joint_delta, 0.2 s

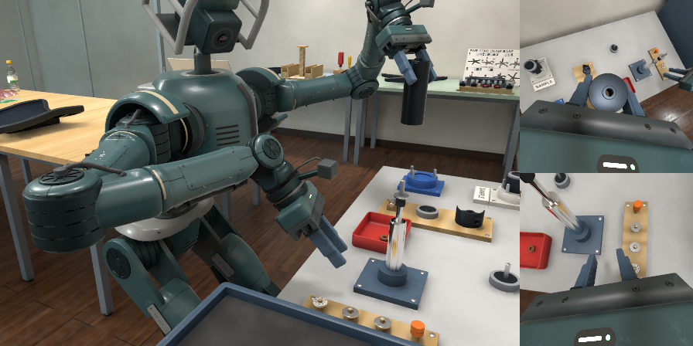R joints 91 67 -90 140 -125 71 63, 426 -196 870, 62 15 -77, 26 -97 2, 36. L joints 95 47 -45 106 -90 99 24, 472 182 1116, 53 -37 -76, -57 -82 0, 49. Torso joints 252. Base. Camera 610 -804 1245, -45 82 -35, 88 47 -1

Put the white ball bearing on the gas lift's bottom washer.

R472595493500498436425500 L500500500500500501500489 B500500500
